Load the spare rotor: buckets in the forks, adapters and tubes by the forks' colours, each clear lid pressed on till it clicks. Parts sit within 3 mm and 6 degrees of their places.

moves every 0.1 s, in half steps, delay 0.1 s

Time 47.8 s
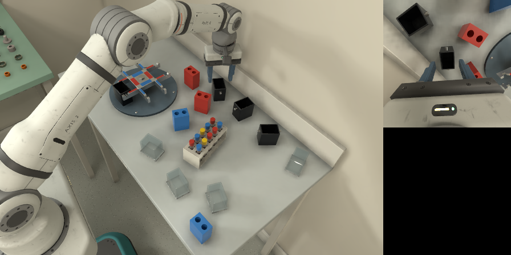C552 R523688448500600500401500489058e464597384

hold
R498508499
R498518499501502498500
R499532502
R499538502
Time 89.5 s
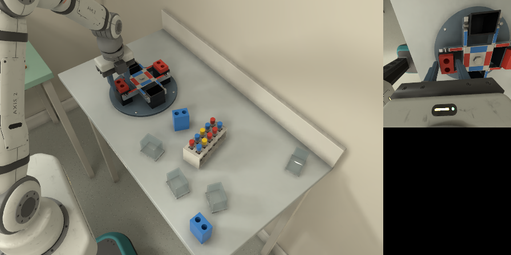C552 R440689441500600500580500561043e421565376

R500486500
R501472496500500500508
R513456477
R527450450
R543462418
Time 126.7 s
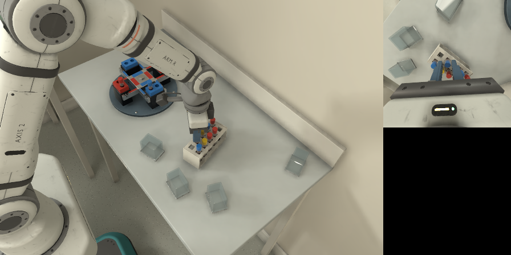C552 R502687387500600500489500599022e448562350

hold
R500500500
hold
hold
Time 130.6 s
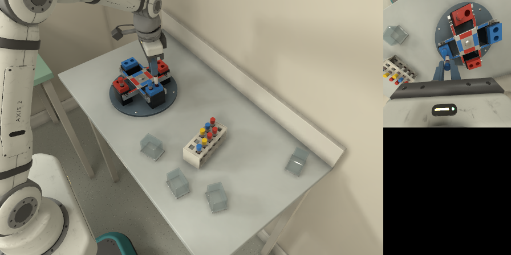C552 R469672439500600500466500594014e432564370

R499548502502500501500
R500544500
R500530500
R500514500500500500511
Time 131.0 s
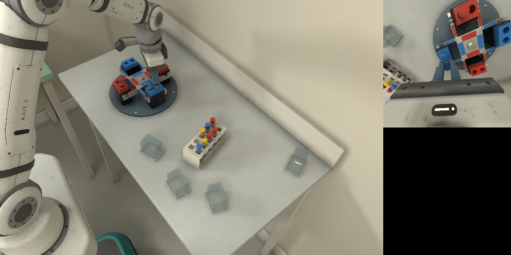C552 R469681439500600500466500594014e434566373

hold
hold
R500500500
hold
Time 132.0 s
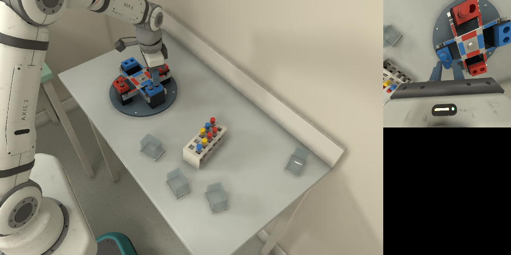C552 R470678438500600500465500594023e433565371

R565462447500482500500
R588482430500476500500
R600500420498472499500
R605506418498470499500
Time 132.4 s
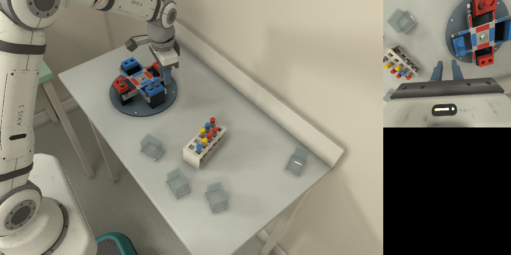C552 R484672427500600501453499588022e438563363

R604508417498470499500
R601508418500472500500
R593516424501474498500
R580526436499478497500
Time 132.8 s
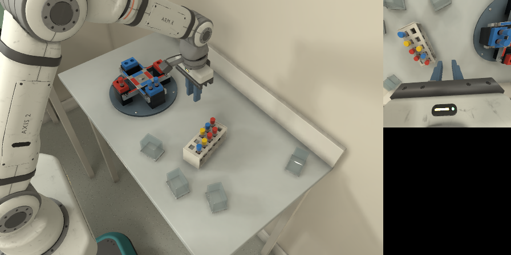C552 R505673410499600501436499577022e448564357

R551536459499486497500
R524540481498492499500
R507526494
R501512498
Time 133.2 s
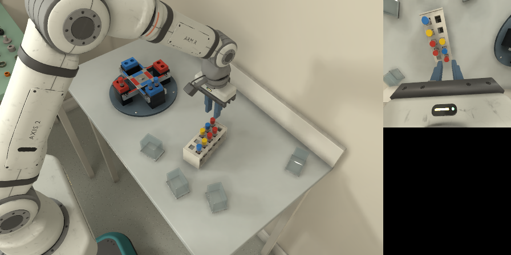C552 R515681402500600500429500570022e454568357

hold
R499500502
hold
hold
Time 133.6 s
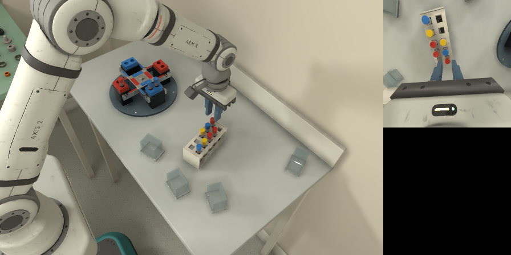C552 R515681403500600500429500570022e454568357

R500506500
R501514503
R501526503
R501532503
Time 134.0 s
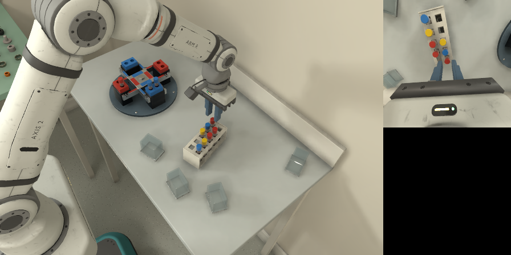C552 R515683403500600500429500570022e455569358

R500530500
R500520500502500501486
hold
hold
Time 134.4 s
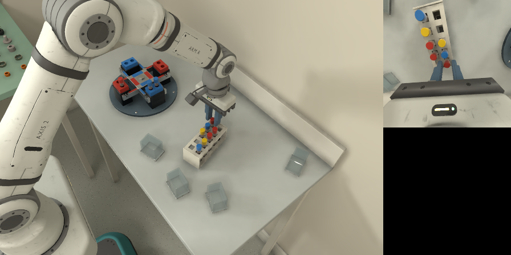C552 R515689403500600500429500570020e457571360

hold
hold
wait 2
R500486500
R500470500
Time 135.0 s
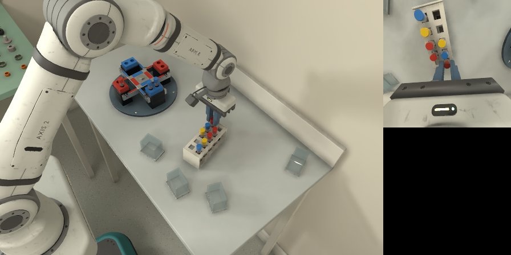C552 R515689403500600500429499570015e457571359

R498444499
R497422501
R491410512
R482414525
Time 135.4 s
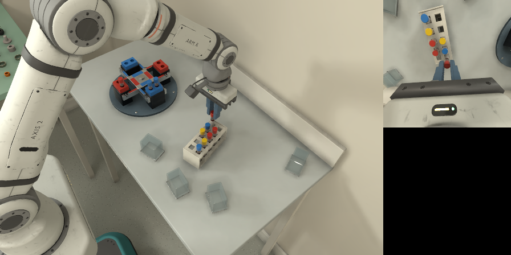C552 R515676403500600500429500570015e451566356

R460434556498500499500
R441456583
R429474604
R425486611
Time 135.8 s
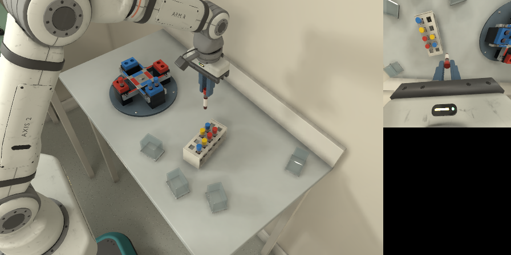C552 R506664416500600499429501570015e444564360

R422492612502500501500
R422492612
R422492612
R425494611
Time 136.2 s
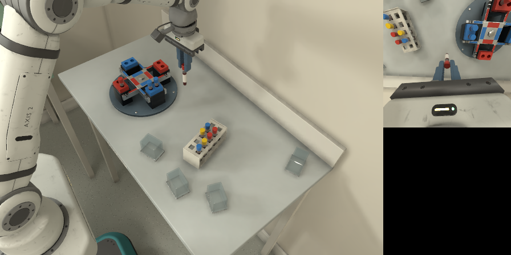C552 R490662439501600500429501570015e439567371

R429500604
R436506591
R455516564
R473526537
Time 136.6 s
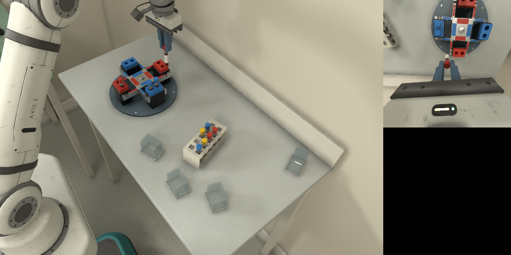C552 R476662460501600500429501570015e435574382

R491524514
R499514504
R500506500
R501504498
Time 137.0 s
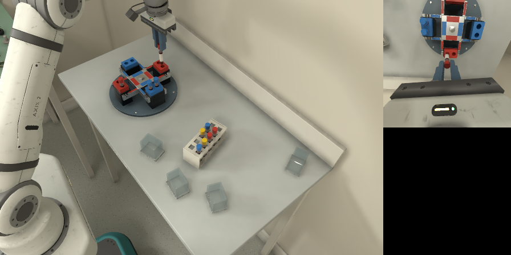C552 R474666463500600500429500570015e435576384

hold
R500500500
hold
hold
R499506502
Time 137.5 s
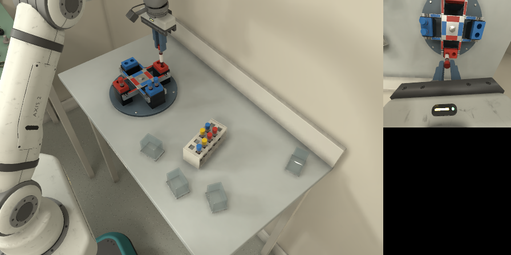C552 R474667463500600500429500570015e436576384

R501512503
R501518503
R502524501
R500536500
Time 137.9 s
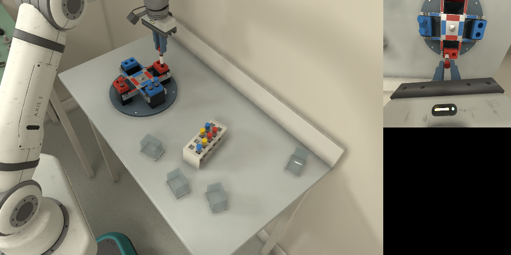C552 R474670464500600500429500570015e436577385

R500546500
R498546499
R498540499
R498528499
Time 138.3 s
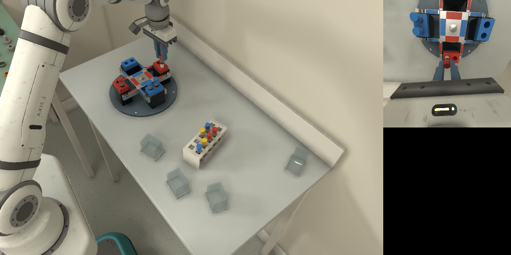C552 R474679463500600500429500570015e437580388

R500514500500500500511
hold
R500500500
hold
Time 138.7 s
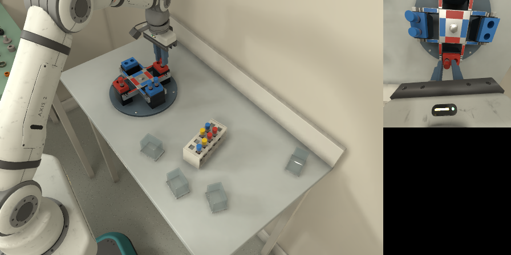C552 R474681463500600500429500570026e437581388

hold
hold
R501486498
R501474496
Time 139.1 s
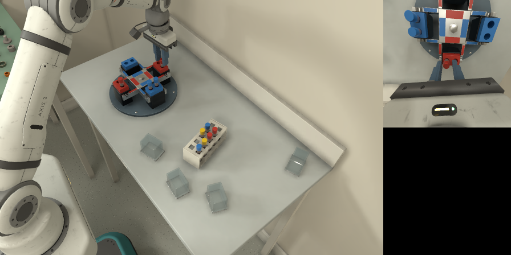C552 R474681463500600500429500570026e437580388

R510456485500504500497
R521450465500510500500
R539460436500518500500
R555480410500526500500
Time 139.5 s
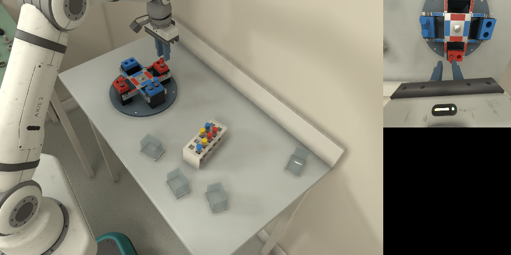C552 R478672456500600500434500575023e438575381

R567496395499530502500
R569502389499530502500
R569504389500530500500
R569504389498532499500
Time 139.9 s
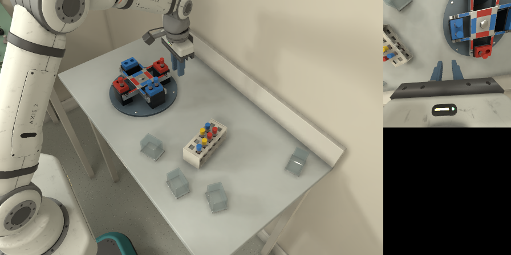C552 R492672434500600501451499587023e442568369

R569504389498532499500
R569506389498530499500
R567506390500530500500
R565508394500530500500
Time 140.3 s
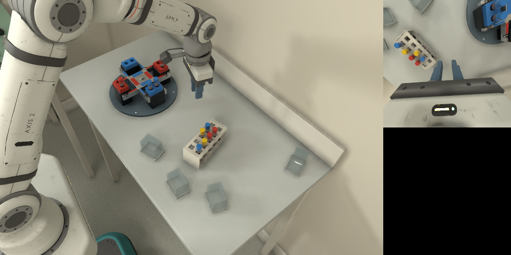C552 R506673411500600500472499596023e447565358

R561516405498528499500
R552524419498522499500
R532534450498514499500
R515538476
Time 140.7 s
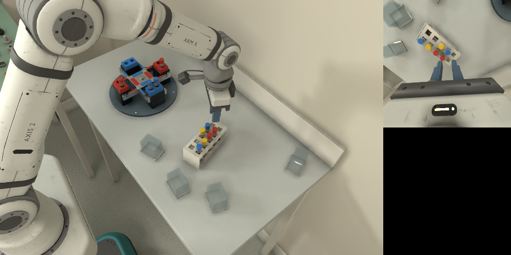C552 R517678395500600500488500599023e453565353

R504528495
R500512500
R498502499
R498500499500502500500
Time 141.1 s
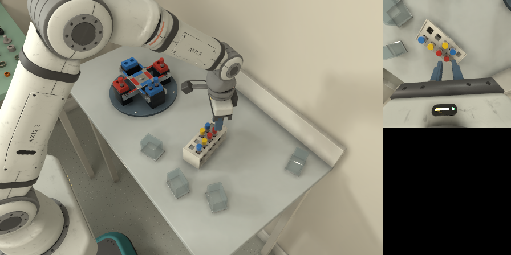C552 R517681394500600500488500599023e455566353

R500500500
hold
R500500500
R500506500
R499514497
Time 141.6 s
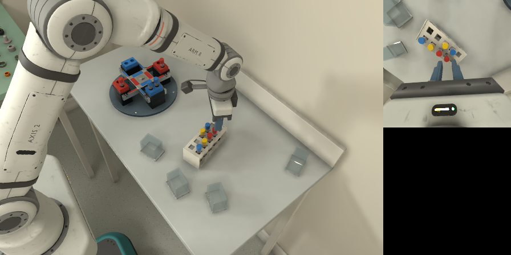C552 R517682394500600500489500599023e455567353

R499526497
R501532498
R500530500
R500520500501500498486
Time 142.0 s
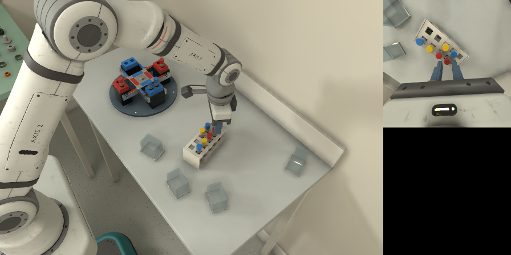C552 R517687394500600500489500599023e457569355

hold
hold
hold
hold
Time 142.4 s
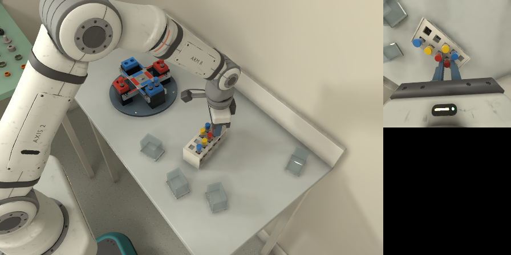C552 R517689394500600500489500599015e458569355

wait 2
R500488500
R500472500
R498448499
R498428499
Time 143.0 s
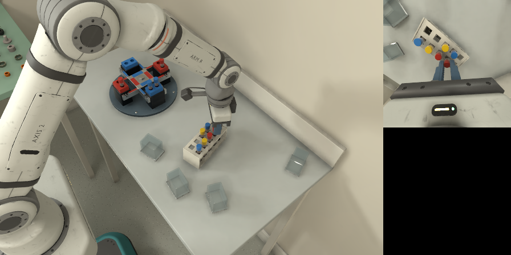C552 R517685394500600500489500599014e455567354

R500414500
R497412501
R492412510499502502500
R482416525499508502500
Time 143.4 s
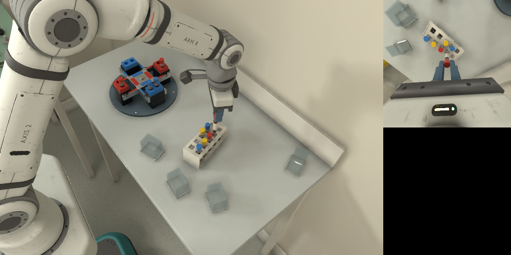C552 R517668394501600500489500599014e448561349

R466436556500516500500
R448458581500522500500
R437480600500528500500
R434492608502530501500
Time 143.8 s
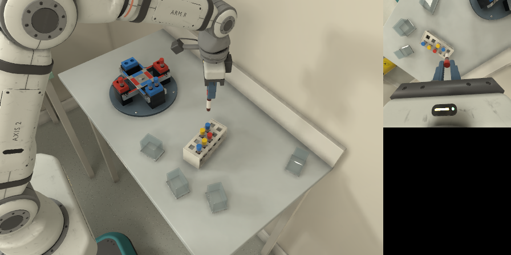C552 R509656407501600500501500600014e442560353

R431500611501532503500
R431498611502532501500
R431498611502532501500
R431498611502530501500
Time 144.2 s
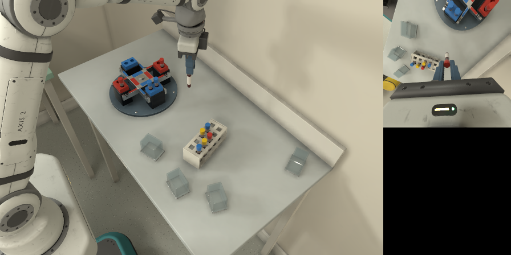C552 R495655430500600500524500597014e439563364

R431500611502530501500
R432500609500532500500
R434500603500530500500
R438506597502528501500
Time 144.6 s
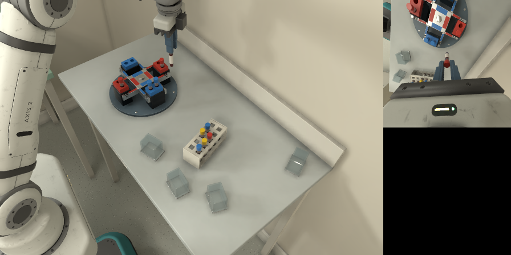C552 R481655452500600499545500589014e436570377

R452520578502522501500
R466534556502516501500
R482544530
R494544511502504501500
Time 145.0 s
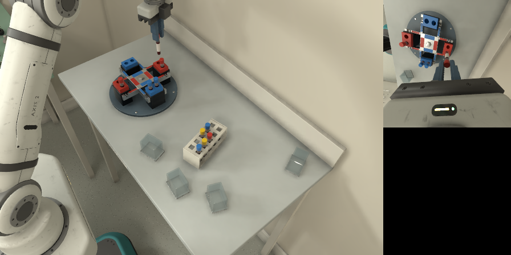C552 R471660467500600500557500582014e434577386

R498532499
R501516498500500500500
R501506498
R500504500
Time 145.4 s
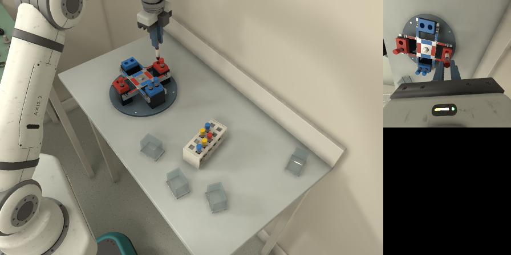C552 R471666468500600500558500581014e435578387

hold
hold
hold
R498506499
R498512499
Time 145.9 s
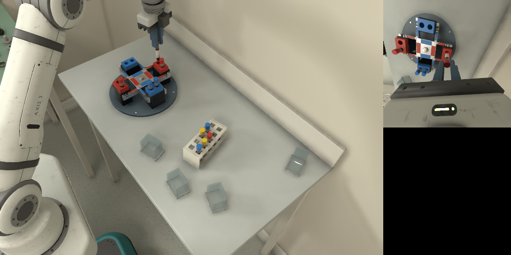C552 R471667468500600500558500581014e435578387

R498520499
R500524500
R500536500
R500544500
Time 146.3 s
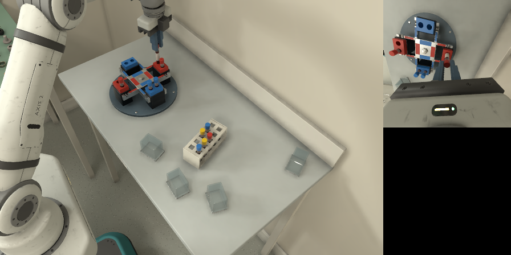C552 R471671467500600500558500582014e435580388

R500548500
R500544500
R500530500
R500516500500500500511
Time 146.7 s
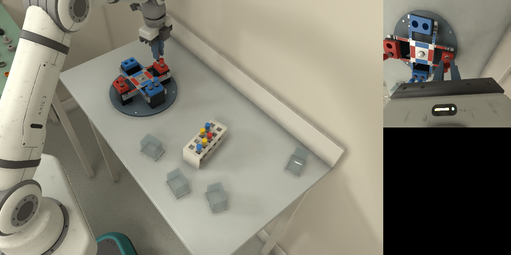C552 R471680467500600500558500582014e436582390

hold
hold
hold
hold
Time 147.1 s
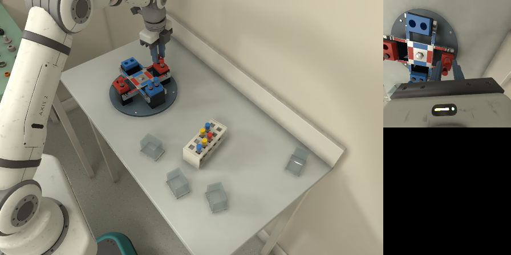C552 R471682468500600500558500582025e436583391

hold
R498486499
R501470496500500500497
R510454478500494500500
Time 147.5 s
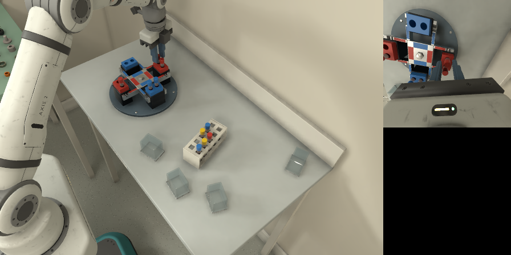C552 R471680467500600500558500582025e436581390

R524450453500488500500
R542462422500480500500
R556482397500472500500
R563498383500468500500
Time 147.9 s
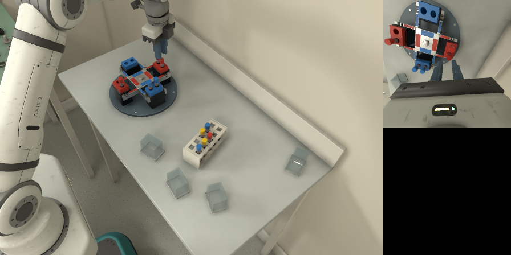C552 R477672456500600500549500587022e438573379

R567502378500468500500
R567504378498468499500
R565504377498468499500
R565504377498468499500
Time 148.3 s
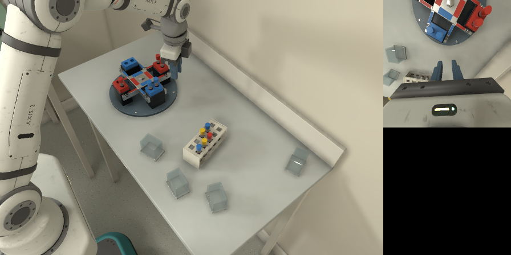C552 R491672431500600500527500596022e442565366

R565504377498468499500
R566504380498468499500
R563506383498468499500
R558514391501470498500
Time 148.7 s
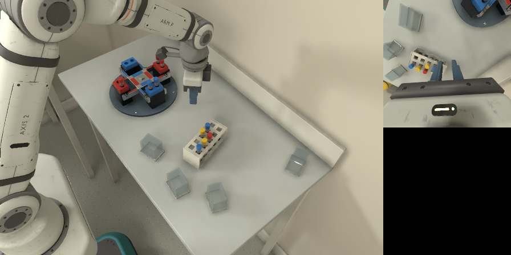C552 R504673406500600500505500600022e446562354

R550524406500474500500
R534534438498484499500
R518540470498492499500
R505528491
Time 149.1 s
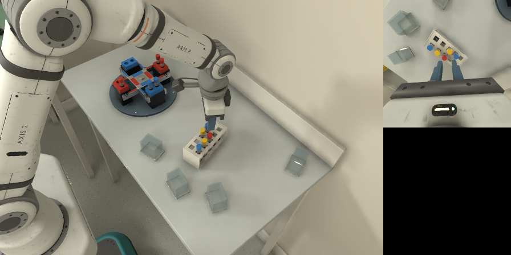C552 R513679389500600500489500599022e451563350

R501512498
hold
hold
hold
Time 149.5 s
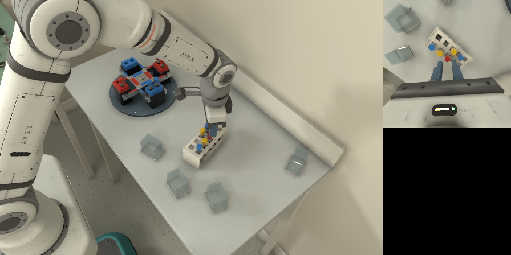C552 R513681389500600500489500599022e452563350

R500500500
hold
hold
R500500500
R500502500
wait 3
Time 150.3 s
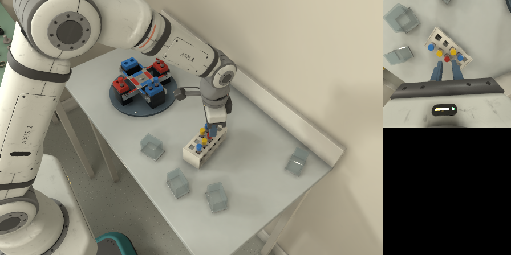C552 R513682389500600500489500599022e452564350

R500506500
R500514500
R500526500
R500532500
R500530500
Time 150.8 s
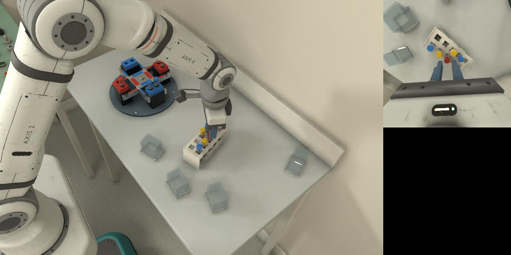C552 R513685389500600500489500599022e454565351

R500520500500500500486
R500508500
hold
hold
